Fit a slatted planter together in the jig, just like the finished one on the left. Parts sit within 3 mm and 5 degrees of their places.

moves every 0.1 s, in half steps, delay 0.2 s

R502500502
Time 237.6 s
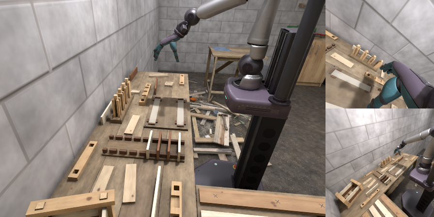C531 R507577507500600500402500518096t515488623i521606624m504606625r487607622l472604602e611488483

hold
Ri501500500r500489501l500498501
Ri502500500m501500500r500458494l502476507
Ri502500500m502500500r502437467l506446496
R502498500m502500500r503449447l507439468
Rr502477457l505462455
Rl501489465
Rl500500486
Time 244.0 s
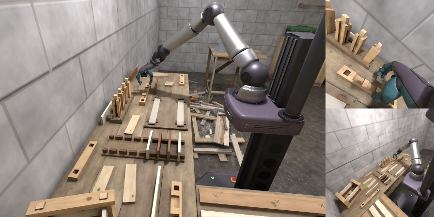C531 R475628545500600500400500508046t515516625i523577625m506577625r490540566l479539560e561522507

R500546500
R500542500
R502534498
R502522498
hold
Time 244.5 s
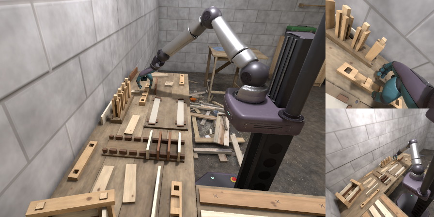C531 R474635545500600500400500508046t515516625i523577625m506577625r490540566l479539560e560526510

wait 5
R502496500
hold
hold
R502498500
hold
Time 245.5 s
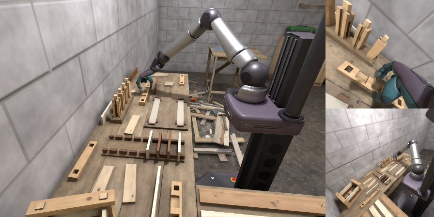C531 R474637545500600500400500508046t515516625i523577625m506577625r490540566l479539560e560528512

hold
R502514502
R502530502
R502546502
R502554500
R502548500
R502536498t500506500i500495500m500496500
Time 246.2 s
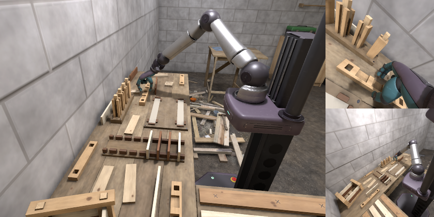C531 R475641545500600500400500508046t515516625i523577625m506577625r490540566l479539560e559531513

R500522498
Rt500506500i500495500m500496500
Rt500505500i500495500m500496501
Rt500505500i500495500m500496501
Rt500500499i500499500m500495500
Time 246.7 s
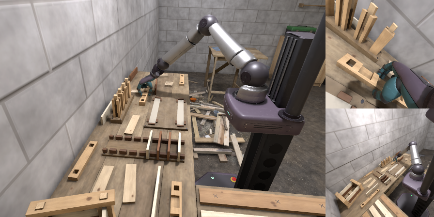C531 R474648545500600500400500508036t515522625i523573625m506573625r490540566l479539560e559536516

Rt500505499i500497499m500498499
Rt501514497i499494499m500495498r500500498l500500498
Rt502522495i499491498m500492497r500500497
Rt502523493i499489497m500491496l501500497
Rt502523493i499488497m500490496r500500497
R502494498r500500497l501501498
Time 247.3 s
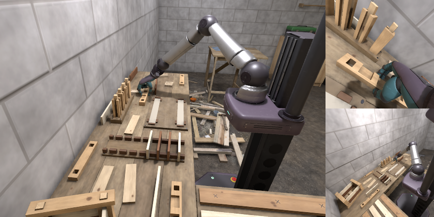C531 R474648545500600500400500509031t515524625i523570626m506570625r490540565l478539558e559536516

R504474497r500500497l501501498
R507448493t502522494r500500497l500500498
R520412481r500500497l500500498
R538390465
R562388439r500501497l500501498
R587406415
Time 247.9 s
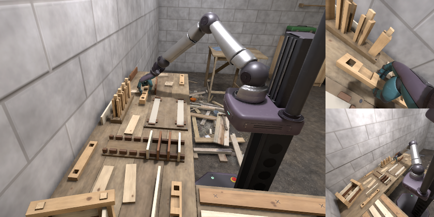C531 R475643545500600500400500508030t515525624i524570625m506570625r490540560l479540554e560531514

R607438397
R618466385r499501499l500501499
R621490381
R623504378
R623512378r500502499
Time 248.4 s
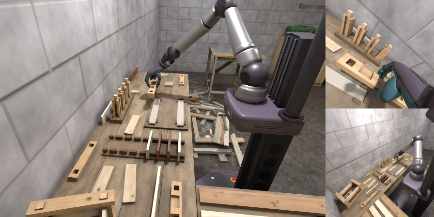C531 R491626529500600500400500509030t515525624i524570625m506570625r490541557l478541552e576512505

R625516380
R621520383
R616528387
R598540404e574536542
R578550423e554556559
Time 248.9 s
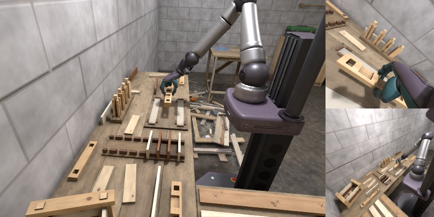C531 R512628509500600500400500509030t515525624i524570625m507570625r490543556l478542551e596507504

R550554451e531564564
R528550470e512562559
R512534486e501544538
Re497522521
R502506498
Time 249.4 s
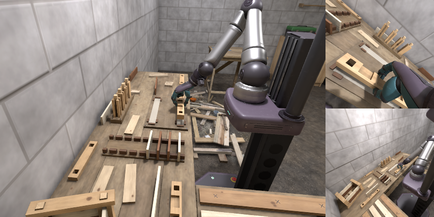C531 R529637492500600500400500509030t515525624i524570625m507570625r490543556l478542551e607516514

hold
hold
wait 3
R500500500
R500506500500500498500
R500510500
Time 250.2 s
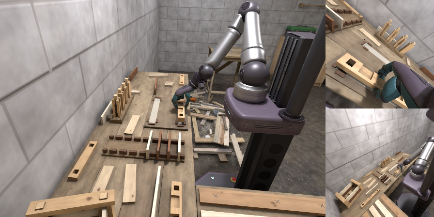C531 R530640492500600500400500508030t515525624i524570625m507570625r490543556l478542551e606519517

R500514498
R500514498
R500514498
R500514500
R502514500502500500500
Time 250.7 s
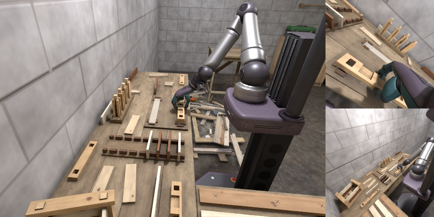C531 R530642492501600500400501509030t515525624i524570625m507570625r490543556l478542551e605521519

R502514500
R502514498
R502512498
hold
R500502500
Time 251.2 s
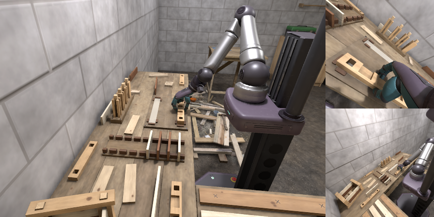C531 R530645491501600500400501509030t515525624i524570625m507570625r490543556l478542551e604525521

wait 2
Rt501511498i499494499m500495499
R502500500t501500500i500499500m500499500
Rt500498500i500502500m500502500
R502498500t500496500i500504500m500504500
Rt500494500i500506500m500507500r500499502l500499501
Ri500505500r500497503l500500503
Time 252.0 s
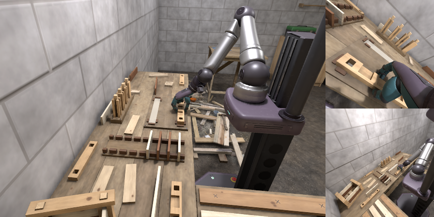C531 R530646492501600501400501509034t516522625i524572625m507572625r490543556l478542551e604525522

Rt500497500i500502500m500502500r500499505l500499503
Rr500499503l501497504
Rr500501505l501498505
Rr500499505
hold
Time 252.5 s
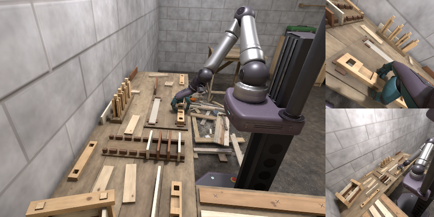C531 R530646492501600501400501509045t515517625i524576625m507577625r490541561l478539555e604525522

Rr500500502l500500502
R500500498r500500501
hold
hold
R500500500
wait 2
R500474500
R499448494500498500500i500501500m500501500
R498420472500486500500
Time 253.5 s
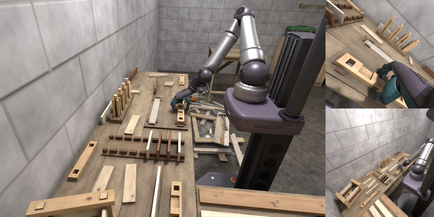C531 R529646492501600501400501509045t515517625i524576625m507577625r490540566l478539560e603525522

R496410444500470500500
R494426410498452500500
R491452386498436500500
R489478372498428500500
R488492366498424500500
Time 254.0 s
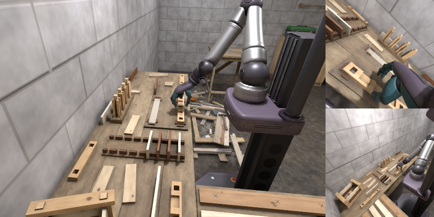C531 R529633485501600501400501496045t515517625i524577625m507578625r490540566l478539560e604509508

R488496366498424500500
R488498366498424500500
R488496366498424500500
R488498364498424500500
R488496364498424500500e392506466
